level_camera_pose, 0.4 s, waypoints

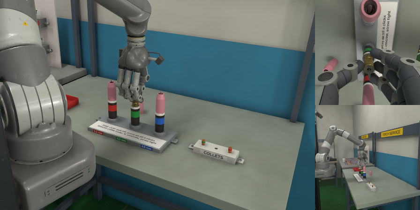R -64 423 1023, 0 100 0, -51 0 -86, 18, tips 0 -19 176, 30 14 177, 0 22 179, -30 14 178. Camera 570, 1 41 91, 100 -3 0
R484606506500600500449500414018t500500500i500500500m500500500r500500500

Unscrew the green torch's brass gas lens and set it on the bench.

R484606506500600500508500400000t500531484i500485493m500474490r500486493
